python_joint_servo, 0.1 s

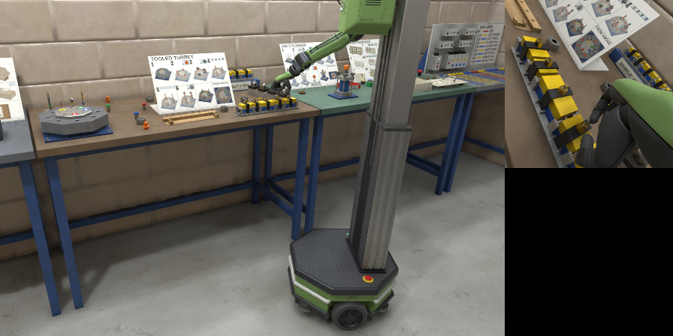R joints -37 50 105 -42 67, 304 -445 940, 1 -8 -100, 88 -47 4, 9, tips 18 29 107, 18 64 107, 7 43 74, -10 41 66. Torso joints 928. Base. Camera 529 1671 1472, -4 -91 -41, -100 3 3
arm.servo_j([-0.647, 0.868, 1.835, -0.734, 1.169])
arm.gripper.move(0.009)
arm.move_thumb(0.018, 0.029, 0.107)
arm.move_index(0.018, 0.064, 0.107)
arm.move_middle(0.007, 0.043, 0.074)
arm.move_ring(-0.010, 0.041, 0.066)
torso.move(0.928)
base.move(0.000, 0.000, 0.000)

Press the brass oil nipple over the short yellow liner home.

arm.servo_j([-0.655, 0.871, 1.832, -0.711, 1.155])
arm.move_thumb(0.018, 0.029, 0.106)
arm.move_index(0.017, 0.064, 0.107)
arm.move_ring(-0.010, 0.041, 0.065)
base.move(0.000, 0.000, 0.001)
